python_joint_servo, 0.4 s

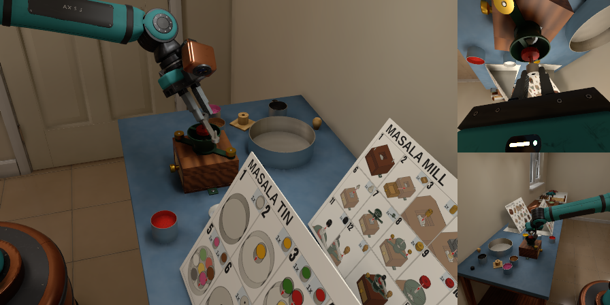R joints 3 0 108 -42 58 80, 702 -165 181, 28 -59 -76, 90 43 0, 22. Camera 364 -1056 747, 34 74 -58, 91 -41 1
arm.servo_j([0.059, -0.007, 1.883, -0.735, 1.017, 1.389])
arm.gripper.move(0.022)

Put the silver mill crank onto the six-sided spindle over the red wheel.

arm.servo_j([0.060, -0.005, 1.896, -0.742, 1.005, 1.400])
arm.gripper.move(0.000)
